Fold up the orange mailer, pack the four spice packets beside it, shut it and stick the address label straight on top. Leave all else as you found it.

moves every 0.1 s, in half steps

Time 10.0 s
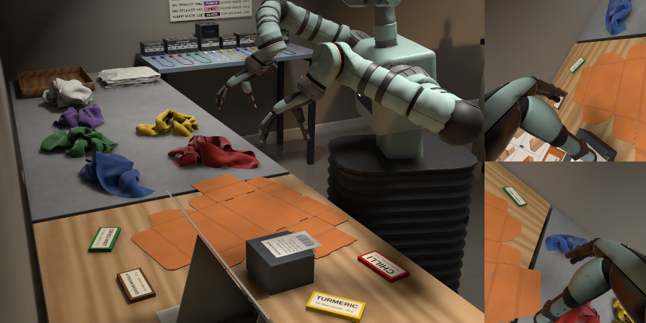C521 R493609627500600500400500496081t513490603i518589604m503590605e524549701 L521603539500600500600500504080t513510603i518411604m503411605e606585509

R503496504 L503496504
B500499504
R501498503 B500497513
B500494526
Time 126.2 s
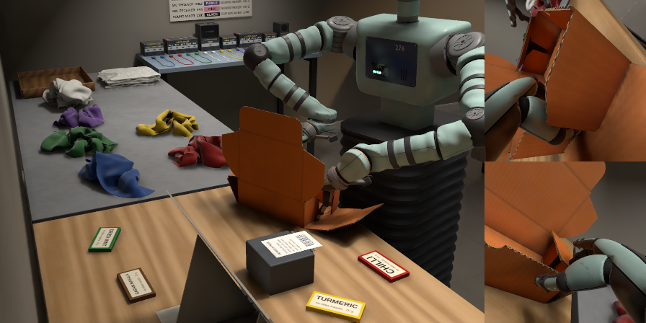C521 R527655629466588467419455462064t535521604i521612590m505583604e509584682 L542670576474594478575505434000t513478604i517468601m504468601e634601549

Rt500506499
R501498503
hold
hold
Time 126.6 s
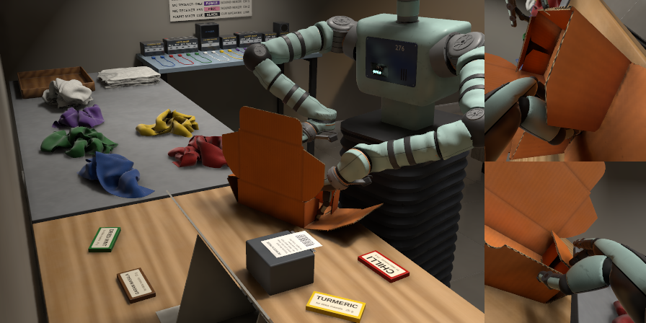C521 R527655630466588467419455462059t535526603i521612590m505583604e509584683 L542670576474594478575505434000t513478604i517468601m504468601e634601549

Lt503474491m502513488
hold
Rt490496501
Rt479483501
Rt479479501
Rt487483500
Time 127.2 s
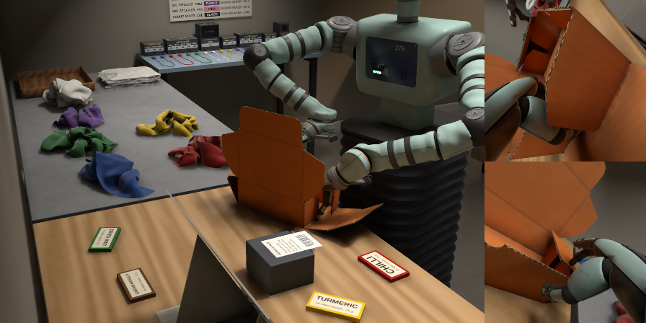C521 R527655630466588467419455462071t518514605i521612590m505583604e509584683 L542670576474594478575505434000t513478604i517468601m504468601e634601549

hold
hold
hold
hold
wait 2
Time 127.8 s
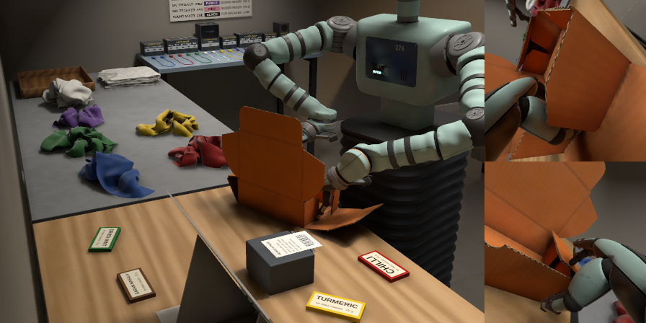C521 R527655630466588467419455462080t513505605i521612590m505583604e509584683 L542670576474594478575505434000t513478604i517468601m504468601e634601549

R490496511499492497500 L502504501t502475491
R481494522498484495500e479482554 L502508501
R477494525498482495500e478478561
R476496524498482495500 L502510501
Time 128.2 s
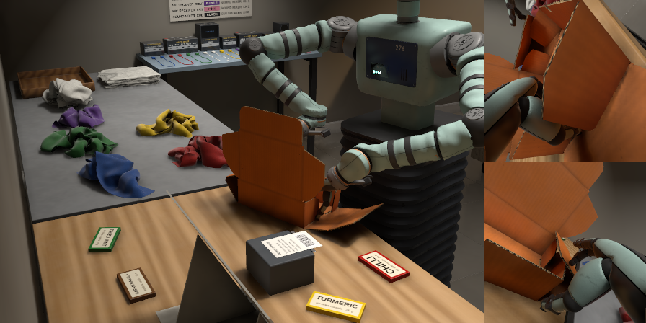C521 R523655634473589462423457454080t513505605i521612590m505583604e506581692 L542670576474594478575505434000t512478604i517468601m504468601e634602549

R475498521499482493500
R474500519501480494500
R473502516501480494500
R472504513500482491500
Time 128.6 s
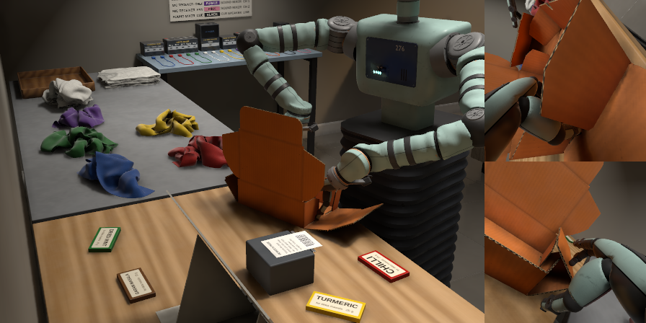C521 R518655637482590460427460444080t513505605i521612590m505582604e504576705 L542670576474594477575505434000t512478604i517468601m504468601e634602549

R470504508502482492500
R471504502501482494500
R470504497501484494500
R472504498503484495500
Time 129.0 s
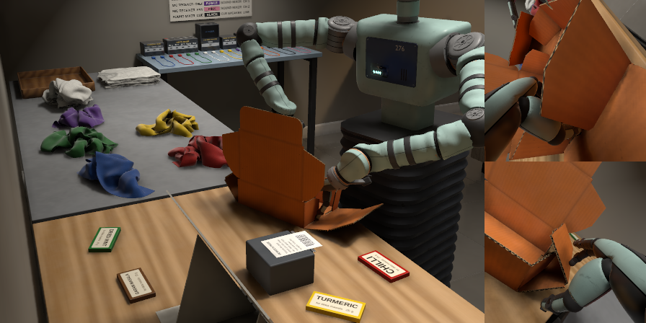C521 R511657638493591459434465434080t513505605i521612590m505582604e503571713 L542670576474594477575505434000t512478604i517468601m504468601e634602549

R483500499
R495498497
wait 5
Lt502475491i498513491
hold
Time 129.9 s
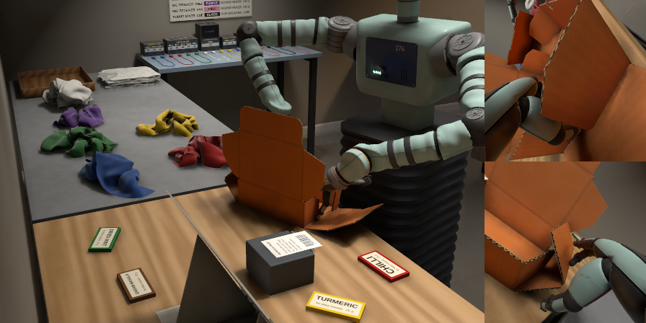C521 R509657638494591459436465432080t513505605i521612590m505582604e504570714 L542670576474594477575505434000t512478604i517468601m504468601e634602549

hold
R509492491503504499500
R517488483504508500500
R520490481503508504500
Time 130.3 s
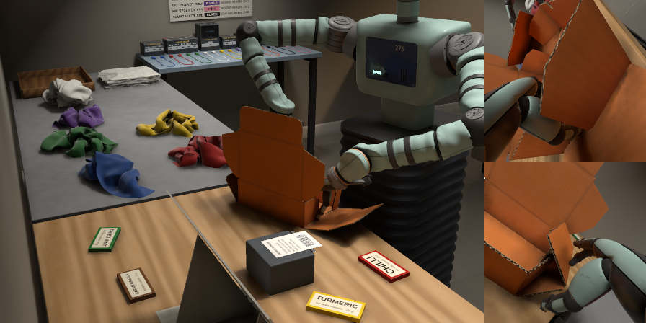C521 R511656636493592461433466434080t513505605i521612590m505582604e503570712 L542670576474594477575505434000t512478604i517468601m504468601e634602549

R520492481501506507500
R520494481498506508500
R519496482499508506500
R519496482502516505500
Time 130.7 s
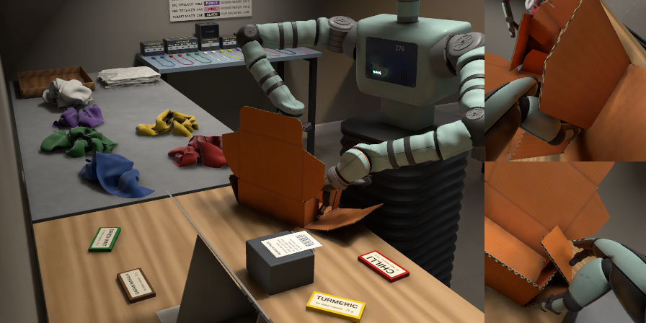C521 R515655632485591461431462439080t513505605i521612590m505583604e503572705 L542670576474594477575505434000t512478604i517468601m504468601e634602549

R518496480503522504500
R516496479503524504500
R516498479503526504500e512510435
R516498479504526502500t502500500e516510437
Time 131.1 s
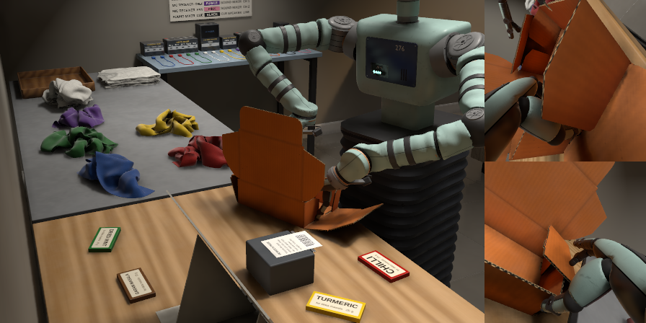C521 R518654628476591466421462452081t512504604i521612590m505583604e505575692 L542670576474594477575505434000t512478604i517468601m504468601e634602549

R514498480506526501500t503499500e516518452
R513500482506526501500e512528464
R512500484504526500500t503501500e512530470
R513500482504526500500t502504501e514532469
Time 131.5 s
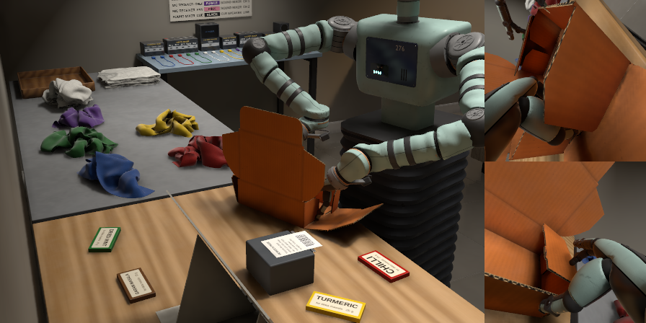C521 R520654625471592474414463465081t514502604i521612590m505584604e508579684 L542670576474594477575505434000t512478604i517468601m504468601e634602549

R512500479507526499500e519534469 Lt504472489i498512493m500503499
R513502477507526499500e519530469
R515502478508524497500e521530468
R516506479509520495500e518532475 Li498513491m501506496
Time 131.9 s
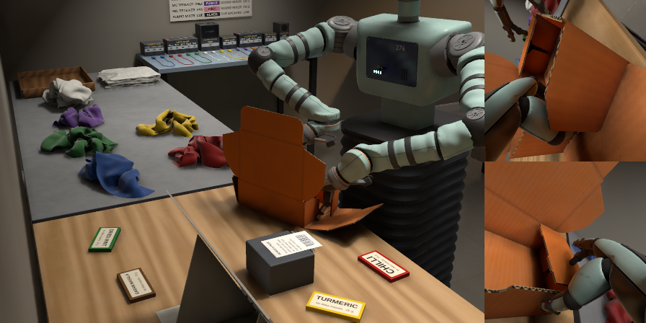C521 R523655621468594486408466480081t513504605i521612590m505584604e512586676 L542670575474594477575505434000t512477604i517467602m504467603e634602549

R513508482508514493500e516532485
R508504488505508494500e509520495
Rt500500499e503508499
Rt501501498
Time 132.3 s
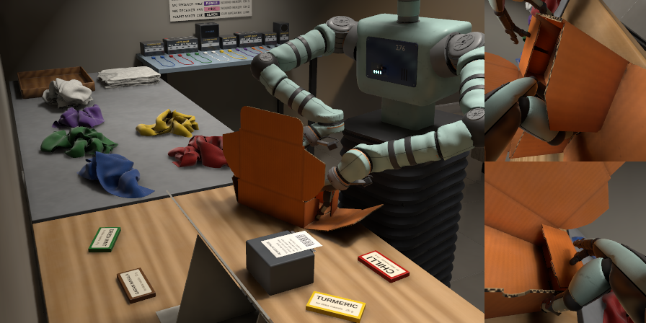C521 R525656619471595492406470485081t512504605i521612590m505584603e514590674 L542670575474594477575505434000t512477604i517467602m504467602e634602549

R498500499
Rt502502498
R502504496500502500500t503501500
R503508493t504501501e509518495 Lt503474490m501507495
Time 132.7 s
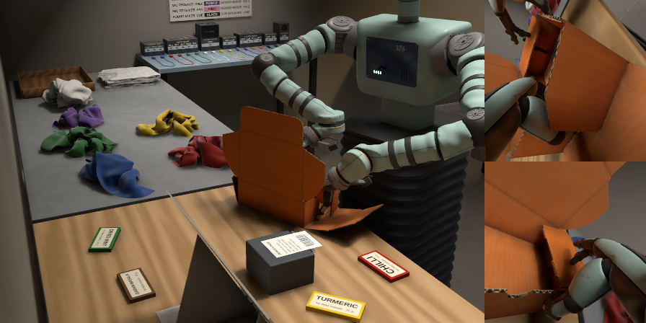C521 R526656618470595492406469486081t512504603i521612590m504585603e515590673 L542670575474594477575505434000t512477604i517467602m504467602e634602549

R502512492502504496500e507526503
R499516493506502492500t501502502e505528509
R497520496507502490500t502507501e501532516
R495524497506500487500t501507500e501536522
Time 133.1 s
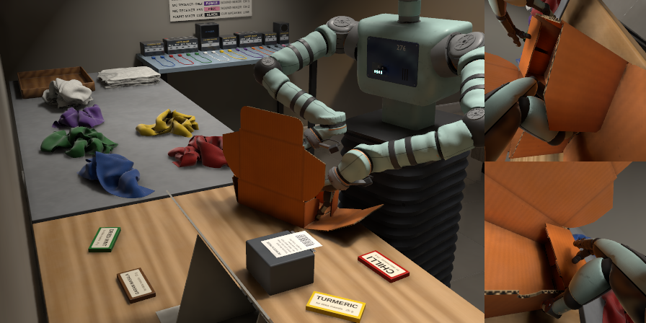C521 R527657617472596496405472487081t511505604i521612590m503589600e516594673 L542670575473594477575506434000t512476604i517467602m504466602e634602549

R491530500505500485500e499538530
R486534502506500483500e499542535
R482536505505500480500t503504501e497546540 Lm501509494
R479540508506500478500e497548545
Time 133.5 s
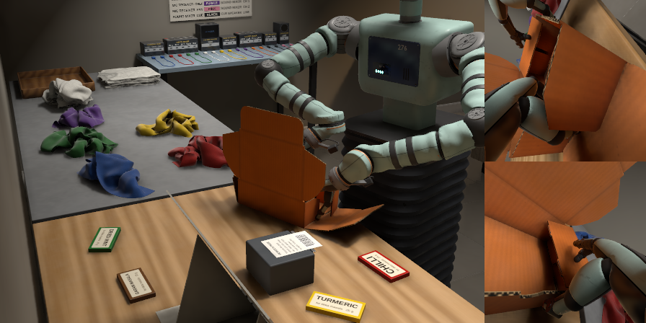C521 R527658617475597499404476487081t511506604i521612590m503591597e516597676 L543670576473594478575506434000t511476603i517466602m504466603e634602549

hold
R492504498500500500500 L492502498
Lt504476491i497515491
hold
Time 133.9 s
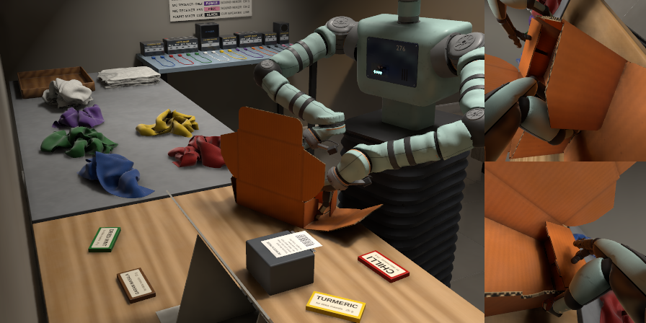C521 R525657617472596500405473487081t511506605i521612590m505587601e516596674 L542670575473594478575506434000t512476604i517466602m504467602e634601549

hold
Rt505504501
R498508504t506504501
R498506504t506504500 L500506500
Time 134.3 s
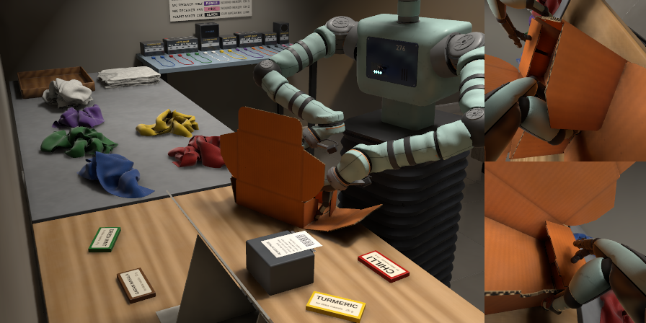C521 R526657617474596500404474486081t512507605i521612590m505588602e516596675 L542670575473594478575506434000t512476604i517467602m504467602e633601549

R497502501
R497500501e499518517
R497500501e499520517 L502508501
Lm501509493
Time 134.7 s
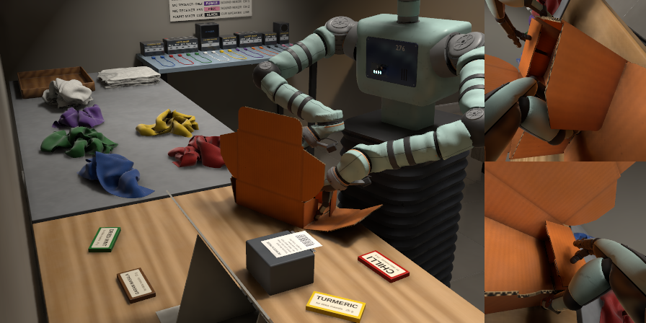C521 R525657617475597500404475486081t513506605i521612590m505587602e516597676 L542670575473594478575506434000t512476604i517467602m504467602e634601549

Rt500505500
Rt499505500
Rt499505500
R497502505499494497500
R498504514496476498500e488532554
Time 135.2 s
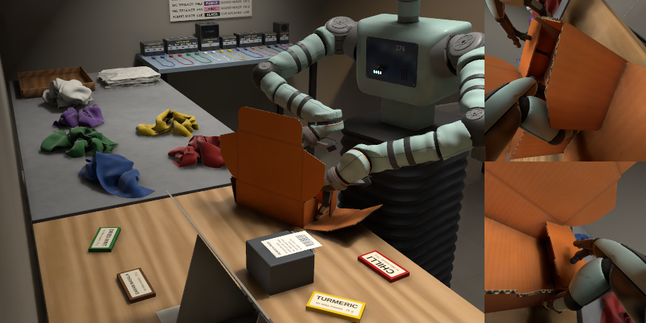C521 R525656617475597499404475484080t511507605i521612590m505587603e516598677 L542670575473594478575506434000t512476604i517467602m504467602e634601549

R497504521496462498500e488552587
R494506523496456500500e488546596
R492506523496454500500t501501500e487528593
R493506519496460500500t502500500
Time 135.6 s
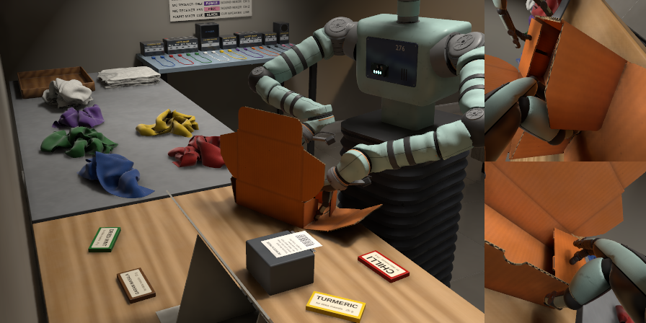C521 R524657621476596488416473453074t512511605i521612590m506584603e513605695 L542670575473594478575506434000t512476604i517467602m504467602e634601549

R495506511
Lm501510493
hold
R500498500500500500500 L500498500500500500500
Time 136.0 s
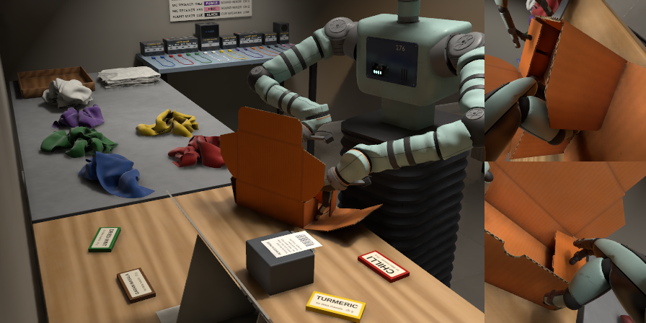C521 R524657621476596485419472449074t514511605i521612590m506584603e512606700 L542670575473594478575505434000t512476604i517467602m504467602e634601549

hold
hold
hold
hold
R501502507500490500500
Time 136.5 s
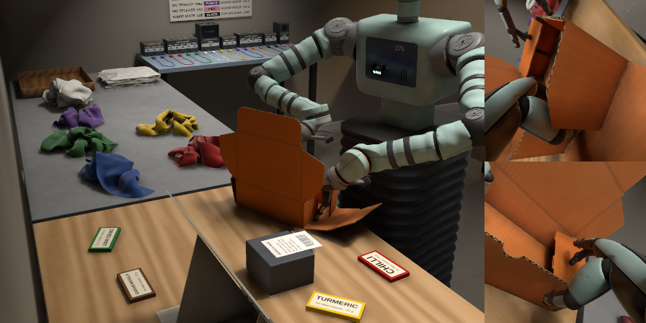C521 R524656621476596485419472449074t514511605i521612590m505583603e512606700 L541670575473594478575505434000t513477604i517467602m504467602e634601549

R499504513500480500500 Lm501510492
R494504517500470500500
R491502520500460500500
R489502519502456501500
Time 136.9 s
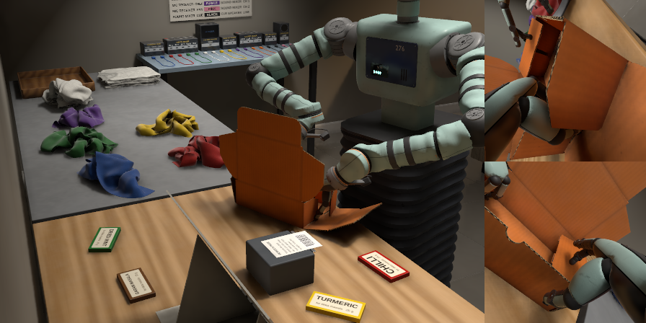C521 R523657624478596480433470432075t514511605i521612590m506584603e510604711 L541670575473594478575506434000t512477604i517467602m504467602e634601549

R485502517502456501500
R483502517502454501500
R483502512502454501500e477424520
R482502511504456502500e473404496
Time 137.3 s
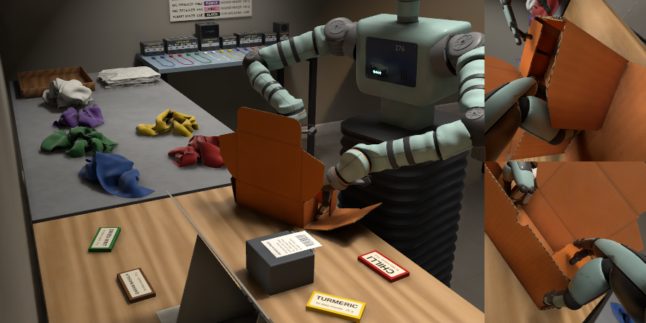C521 R520657626484595474461470413074t514511605i521612590m506584603e507593720 L541670575473594478575505434000t512477604i517467602m504467602e634601549

R482500511503456504500e482420496
R480500510503456504500e491446505
R480500510505456504500e495458502
R480500506502456505500e495466496
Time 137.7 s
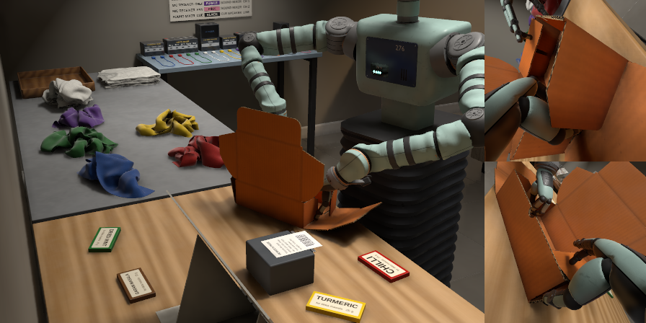C521 R516657628489595471493470405075t514511605i521612590m506584603e505580721 L541670575473594478575505434000t512477604i517467602m504467602e634601549

R481500502501456507500e497480492
R481500502501456507500e500498500 Lm501511491
R480500500499456506500e503518508
R480502500499456506500e506540511
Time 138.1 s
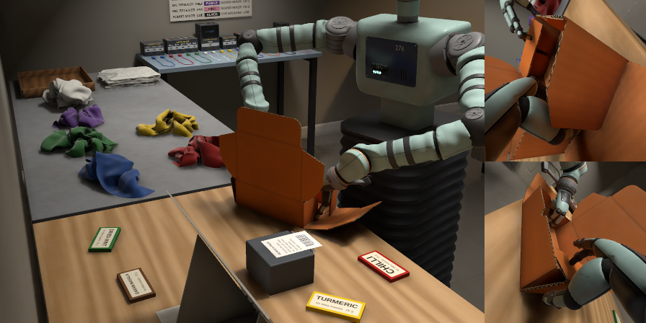C521 R513657628493595468523470407074t514511605i521612590m505584603e505579722 L541670575473594478575505434000t512477604i517467602m504468602e634601549

R481502498499456506500e509552509
R481500498499456506500e511558501
R482500496498456504500e510558487
R481500493498456504500e509554471
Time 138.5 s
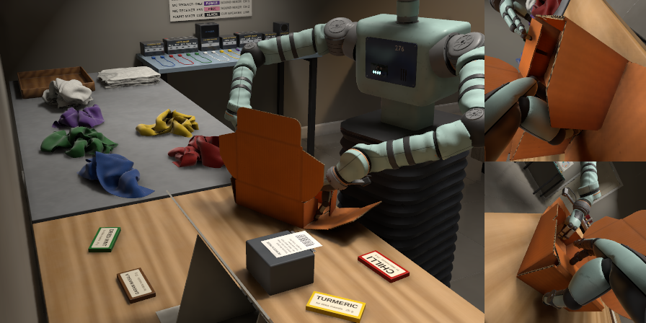C521 R509657627501594465553470421075t514511605i521612590m505585603e507591722 L541670575473594478575505434000t512477604i517467602m504468602e634601549

R485500491498458504500e510544460
R492500494501474503500e505526469
hold
hold
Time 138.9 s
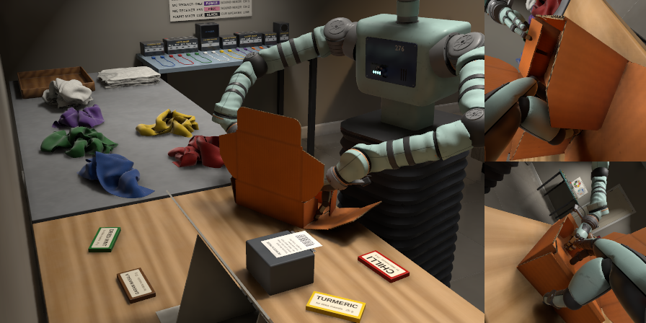C521 R506657626508594466571471437075t514511605i521612590m505585603e508597717 L541670575473594478575505434000t512477604i517467602m504468602e634601549

hold
Rt499515500i499495504
Rt499520499i498489508
Rt499517499
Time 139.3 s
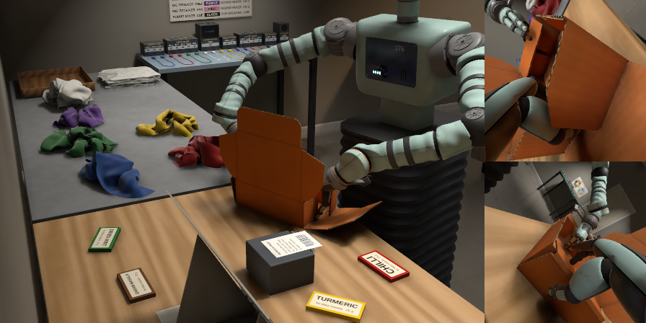C521 R506657626508594466571471436057t513525605i519604597m505586603e508597717 L541670575473594478575505434000t512477604i517467602m504468602e634601549

hold
hold
Rt500501500
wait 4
R505500498501500503500
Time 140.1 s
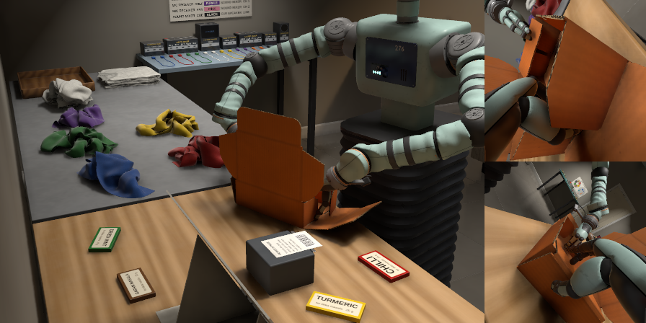C521 R506657626508594466571471436050t513530604i519600599m505586603e508597717 L541670575473594478575505434000t512477604i517467602m504468602e634601549

R506502496503500504500e503508495
R508502497505500504500e504510495
R508504497
R509506495503500504500
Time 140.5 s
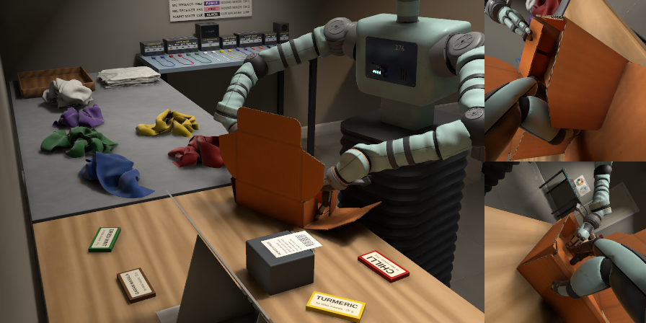C521 R507657625506594467572473436049t513531604i519600599m504585603e509598717 L541670575473594478575505434000t512477604i517467602m504468602e634601549

R507508494505500504500 Lm502512490
R506508496505500504500
R506506496505500504500
R506506496504500506500
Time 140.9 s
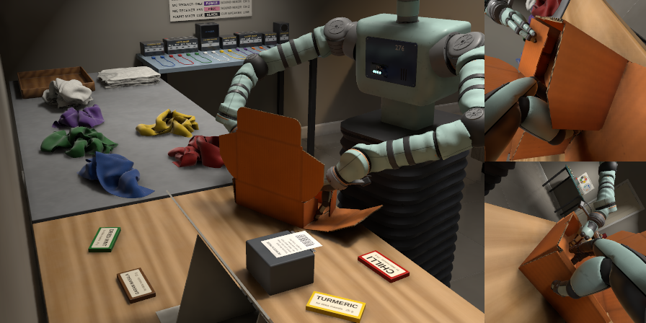C521 R508659624504595470573476435049t513531604i519600599m505584603e508598716 L541670575474594478575505434000t512477604i517467602m504468602e634601549

R506506496506500507500
R506504496506502507500
R505504498504500506500
R504506500505500504500
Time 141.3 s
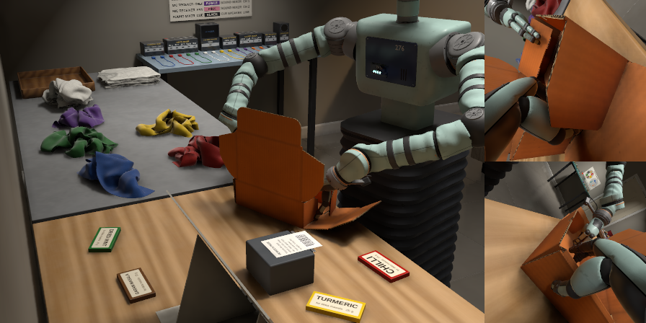C521 R509661624499596472573482435049t513531604i519600599m505583603e508597715 L541670575473594478575505434000t512477604i517467602m504468602e634601549

R505506498505500504500
R504504497505500504500
R504502497505500504500
hold
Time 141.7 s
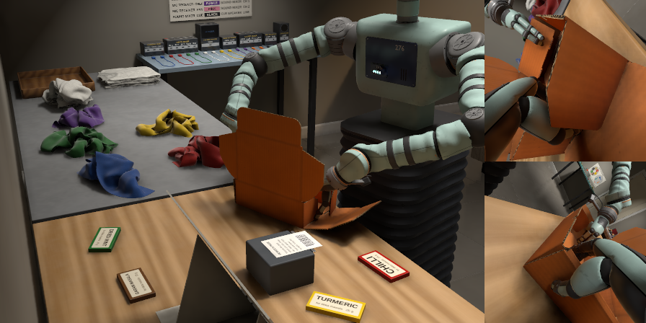C521 R509662623496597476574486434049t513531604i519600599m505583603e508596713 L541670575474594478575505434000t512477604i517467602m504468602e634601549

hold
hold
L502504501
L502506501
R500498500496500503500 L503508499
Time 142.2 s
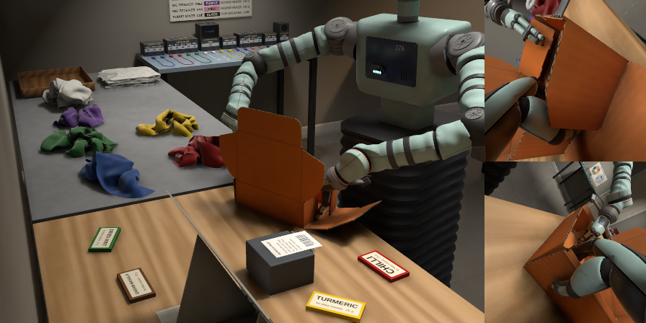C521 R509662623496597475574487434049t513530604i519600599m505583604e508596713 L541670575473594477575505434000t512477604i517467602m504468601e634601549

R497498496496502505500
R493500490493502506500
R491500487492502507500
R489500486491502509500
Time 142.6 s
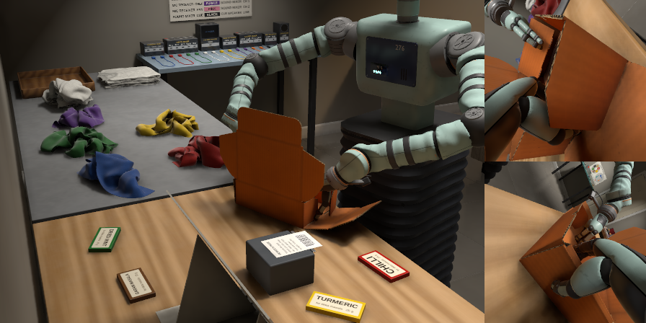C521 R507662621491595470574486434049t513530604i519600599m505583604e508598713 L541670575474594477575505434000t512477604i517467602m504468602e633601549

R489498486491502509500t500502499
R491498487491502509500t500503499
R491500487489502508500t501506497
R492500489489502508500t501506497
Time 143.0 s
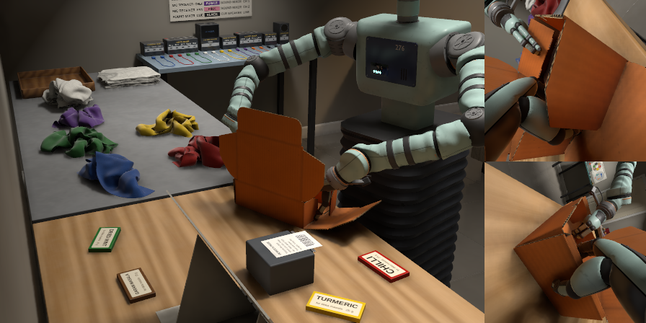C521 R505663619485592464574486434047t513532604i519600599m505583604e509599714 L541670575474594477575505434000t512477604i517467602m504468601e633601549

R492500489491502509500t500506497 Lt503475491m502513489
R497498492495502506500t500507496
Rt500508496
Rt500509496
